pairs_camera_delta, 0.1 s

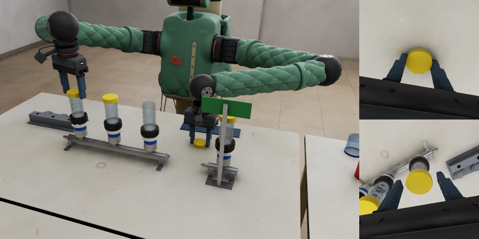R -340 -89 1006, -1 88 48, -83 -27 48, 68. L 73 79 1112, -1 88 47, -92 -19 35, 47. Base. Camera 612, 1 -88 -48

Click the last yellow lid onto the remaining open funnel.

R: position x=+0 y=-3 z=-1 rotation rx=+0.0 ry=+0.0 rz=+0.0 | L: position x=+0 y=-3 z=-1 rotation rx=-0.1 ry=+0.0 rz=+0.0 grip=-12 | base forward=+0 left=+0 turn_left=+0.0
